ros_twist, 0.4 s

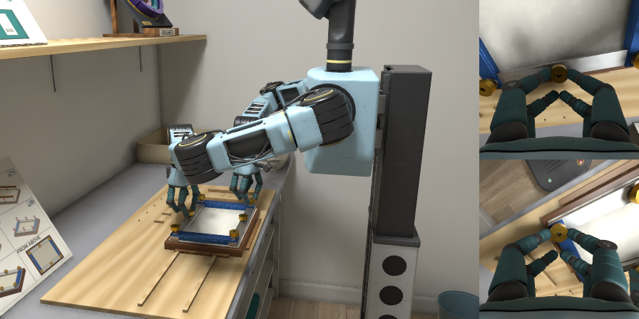R 307 -128 894, 0 0 -100, 44 90 0, 21, tips 18 -18 130, 19 18 130, -19 8 127, -19 -9 127. L 469 -9 888, -1 0 -100, 20 98 0, 19, tips 19 18 130, 19 -18 131, -19 -8 127, -19 8 127. Base. Camera 56 1143 1403, 20 -94 -29, -98 -21 0

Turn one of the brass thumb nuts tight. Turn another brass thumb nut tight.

right_twist: {linear: {x: -0.026, y: -0.021, z: 0.000}, angular: {x: 0.00, y: 0.01, z: -1.90}}
right_gripper: {position: 0.005}
right_thumb: {thumb_x: 0.000, thumb_y: 0.006, thumb_z: 0.001}
right_index: {index_x: 0.000, index_y: -0.007, index_z: -0.001}
right_middle: {middle_x: 0.000, middle_y: -0.004, middle_z: 0.003}
right_ring: {ring_x: 0.000, ring_y: 0.003, ring_z: 0.002}
left_twist: {linear: {x: -0.020, y: -0.028, z: -0.001}, angular: {x: -0.02, y: -0.01, z: -1.90}}
left_gripper: {position: 0.004}
left_thumb: {thumb_x: 0.000, thumb_y: 0.008, thumb_z: 0.005}
left_index: {index_x: 0.000, index_y: -0.011, index_z: 0.009}
left_middle: {middle_x: 0.000, middle_y: -0.013, middle_z: 0.011}
left_ring: {ring_x: 0.000, ring_y: 0.013, ring_z: 0.011}
cmd_vel: {linear: {x: 0.000, y: 0.000}, angular: {z: 0.000}}
